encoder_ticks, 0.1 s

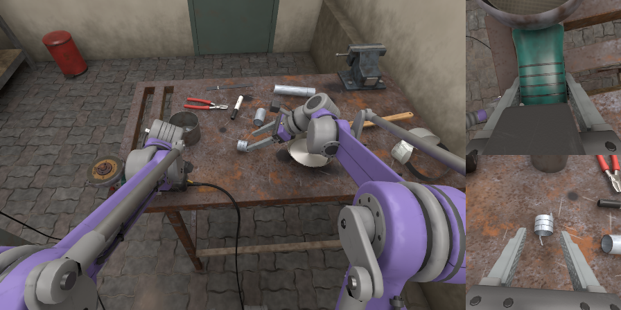R joints 9 21 113 46 77 92, 533 -106 60, 24 65 -72, 94 -35 0, 52. L joints -6 11 118 -25 82 93, 425 224 16, 5 41 -91, 99 -12 0, 60. Torso joints 279. Camera 32 -5 665, 59 -4 -80, -7 -100 0
2156,2287,3334,2568,2921,3098,52,1976,2176,3387,1759,2985,3103,60,279

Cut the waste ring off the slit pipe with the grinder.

2156,2287,3334,2568,2921,3098,52,1976,2178,3386,1760,2987,3109,50,279
